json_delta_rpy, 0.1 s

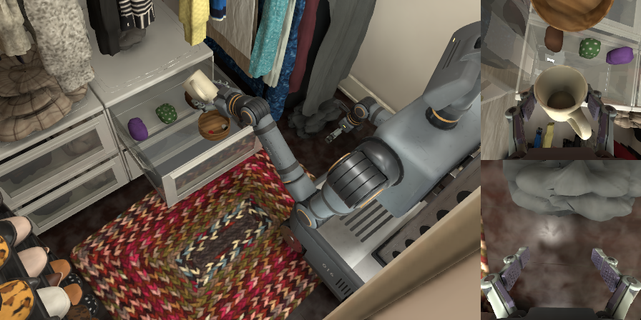R 388 -260 55, 25 4 -97, 5 -100 -3, 106. L 619 224 405, 89 11 -43, -20 97 -17, 77. Camera -84 706 1378, 39 -37 -85, -61 -79 6

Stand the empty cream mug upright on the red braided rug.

{"left": {"position": {"x": -0.4, "y": 5.5, "z": 3.1}, "rotation": {"roll": -0.8, "pitch": -0.7, "yaw": 0.8}, "grip": 0.45}}
